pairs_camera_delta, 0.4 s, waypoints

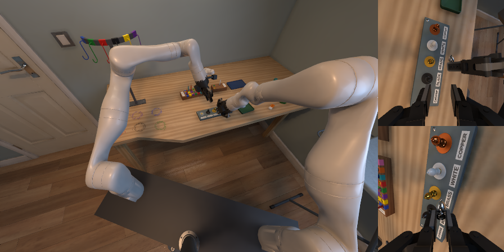R 196 -101 864, -28 13 95, 42 91 0, 13. L 126 -178 835, 42 66 63, 42 47 -78, 31. Camera 717, 0 -59 -81

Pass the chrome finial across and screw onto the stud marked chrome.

R: position x=-7 y=-1 z=-4 rotation rx=+10.0 ry=-4.3 rz=-12.1 grip=-13 | L: position x=+6 y=+1 z=+0 rotation rx=-1.9 ry=-2.1 rz=-1.2
